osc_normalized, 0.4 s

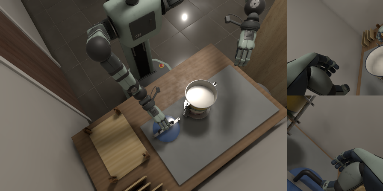R 577 -149 116, 38 14 -91, 92 3 39, 41, tips 13 13 104, 17 66 105, 3 66 105, -10 67 103. L 561 214 346, 29 -28 -91, -65 64 -41, 40, tips 13 -13 104, 18 -65 105, 4 -66 105, -10 -66 102. Base. Camera 802 -250 1031, -41 8 -91, 48 87 -14

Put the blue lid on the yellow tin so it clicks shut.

[0.031, -0.004, -0.182, 0.000, 0.000, 0.000, 0.23, 0.000, 0.033, 0.000, 0.000, -0.032, 0.000, 0.000, -0.028, 0.000, 0.000, -0.043, 0.000, 0.000, 0.000, 0.000, 0.000, 0.000, 0.000, 0.02, 0.000, 0.000, 0.000, 0.000, 0.000, 0.000, 0.000, 0.000, 0.000, 0.000, 0.000, 0.000, 0.000, 0.000, 0.000]
